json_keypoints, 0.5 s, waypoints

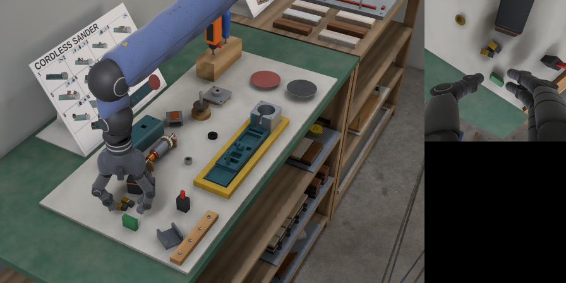R 859 142 77, 0 0 -100, -97 -25 0, 47, tips 0 -36 177, 15 34 178, -15 34 178. Base. Camera 438 1167 1158, 15 -76 -63, -98 -19 0
{"arm": {"points": [858.3, 142.2, 196.6, 891.0, 150.1, 76.6, 826.3, 133.7, 76.5], "thumb": [0.0, -35.5, 176.7], "index": [15.2, 33.8, 178.2], "middle": [-15.2, 33.7, 177.7]}, "base": [0.0, 0.0, 0.000]}

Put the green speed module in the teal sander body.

{"arm": {"points": [847.6, 151.6, 193.7, 880.9, 148.8, 73.7, 814.5, 154.6, 73.7], "thumb": [0.0, -34.7, 176.7], "index": [15.2, 33.4, 178.1], "middle": [-15.2, 33.4, 177.7]}}
